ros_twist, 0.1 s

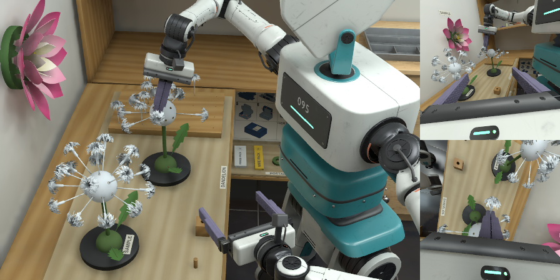R 385 -350 1050, 28 -1 -96, 90 -35 26, 1. L 360 79 1064, -1 -98 -17, -100 1 0, 128. Base. Camera 781 881 1924, -33 -73 -60, -91 41 1

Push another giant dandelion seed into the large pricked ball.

right_twist: {linear: {x: -0.077, y: 0.155, z: -0.168}, angular: {x: -0.84, y: 0.66, z: 0.54}}
right_gripper: {position: 0.000}
left_twist: {linear: {x: 0.000, y: 0.000, z: 0.000}, angular: {x: 0.00, y: 0.00, z: 0.00}}
left_gripper: {position: 0.128}
cmd_vel: {linear: {x: 0.000, y: 0.000}, angular: {z: 0.00}}
